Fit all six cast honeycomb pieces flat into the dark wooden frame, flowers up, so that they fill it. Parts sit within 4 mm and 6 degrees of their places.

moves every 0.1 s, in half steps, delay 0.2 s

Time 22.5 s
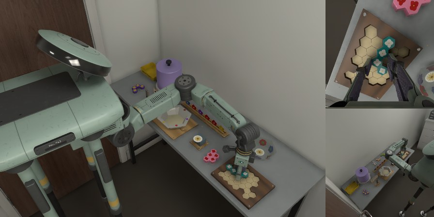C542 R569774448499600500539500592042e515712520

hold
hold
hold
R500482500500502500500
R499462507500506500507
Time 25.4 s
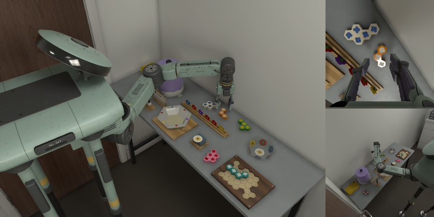C542 R566766548500600500600500497053e476717553

hold
R501508498
R500520497
R500534497
R498540499500498500500e497516503
R500534500e499508502
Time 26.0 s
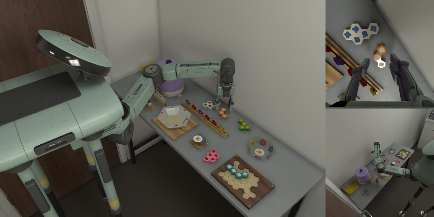C542 R566769548500600500600500497053e476720554

R500520500
R500510500
hold
hold
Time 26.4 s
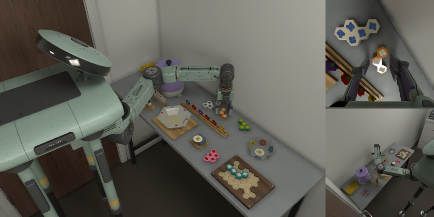C542 R566775547500600500600500498053e476721554

R500498500500500500475
R500500500
hold
hold
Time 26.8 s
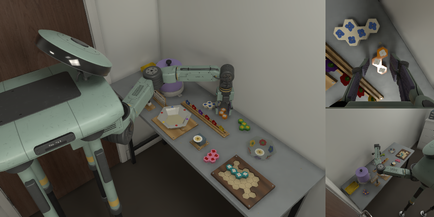C542 R566775548500600500600500498048e476721554

hold
hold
hold
hold
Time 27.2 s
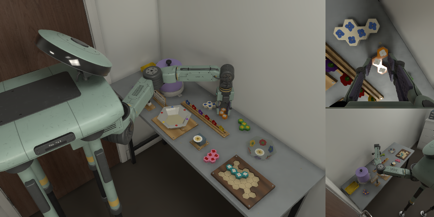C542 R566775548500600500600500498040e476721554

R500482500
R499460494
R500442472500498500500
R502436444500496500500
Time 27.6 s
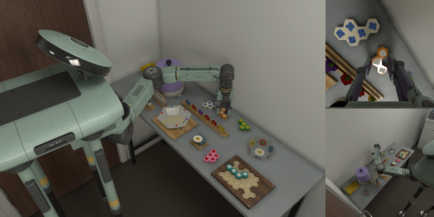C542 R566773547500600500600500498040e476719554

R502448419500496503500e519468487
R503468399499496502500e523472485
R504486392500496500500
R503494396500496500500
